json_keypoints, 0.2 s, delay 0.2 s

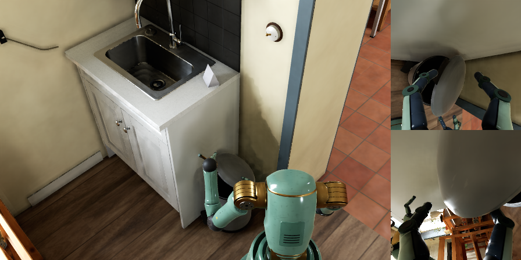R 410 166 447, 55 83 -4, -19 8 -98, 68, tips 0 -39 96, 0 40 96. L 456 317 588, 75 0 -66, 53 -59 61, 50, tips 0 31 96, 0 -30 97. Camera -797 248 2115, 69 7 -72, 4 -100 -6
{"right": {"points": [344.3, 66.1, 451.3, 418.6, 162.7, 489.7, 402.4, 169.6, 403.8], "thumb": [0.0, -38.8, 96.5], "index": [0.0, 39.8, 96.1]}, "left": {"points": [366.5, 317.0, 667.4, 475.0, 296.3, 608.9, 437.7, 337.4, 566.7], "thumb": [0.0, 30.8, 96.4], "index": [0.0, -29.9, 96.9]}}

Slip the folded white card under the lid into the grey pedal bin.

{"right": {"points": [352.9, 40.7, 465.1, 432.3, 130.3, 501.5, 410.5, 147.9, 436.0], "thumb": [0.0, -38.7, 96.5], "index": [0.0, 33.8, 97.1]}, "left": {"points": [385.3, 303.0, 753.9, 494.4, 273.9, 700.4, 466.9, 325.3, 662.0], "thumb": [0.0, 30.6, 96.4], "index": [0.0, -30.2, 96.9]}}
